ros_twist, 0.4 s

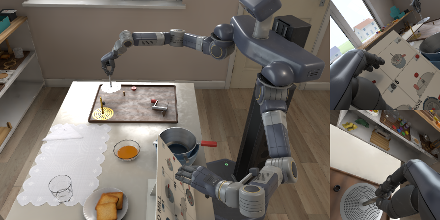R 627 -484 179, 0 1 -100, 85 -52 -1, 1, tips 15 36 125, 24 50 126, 7 53 126, -10 41 61, -22 40 55. L 473 407 221, 15 -48 -87, -51 72 -48, 96, tips 15 12 123, 21 -106 124, 4 -106 125, -13 -107 122, -28 -104 102. Base. Camera 771 953 992, -25 -75 -61, -95 31 2

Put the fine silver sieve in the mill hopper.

right_twist: {linear: {x: -0.059, y: 0.133, z: 0.165}, angular: {x: 0.09, y: -0.01, z: 0.49}}
right_gripper: {position: 0.000}
right_thumb: {thumb_x: 0.000, thumb_y: 0.003, thumb_z: -0.001}
right_index: {index_x: 0.000, index_y: 0.000, index_z: 0.000}
right_middle: {middle_x: -0.002, middle_y: -0.003, middle_z: -0.001}
right_ring: {ring_x: 0.000, ring_y: 0.001, ring_z: -0.002}
right_little: {little_x: -0.001, little_y: 0.000, little_z: -0.002}
left_twist: {linear: {x: 0.000, y: 0.000, z: 0.000}, angular: {x: 0.00, y: 0.00, z: 0.00}}
left_gripper: {position: 0.096}
left_thumb: {thumb_x: 0.000, thumb_y: 0.000, thumb_z: 0.000}
left_index: {index_x: 0.000, index_y: 0.000, index_z: 0.000}
left_middle: {middle_x: 0.000, middle_y: 0.000, middle_z: 0.000}
left_ring: {ring_x: 0.000, ring_y: 0.000, ring_z: 0.000}
left_little: {little_x: 0.000, little_y: 0.000, little_z: 0.000}
cmd_vel: {linear: {x: 0.000, y: 0.000}, angular: {z: 0.000}}
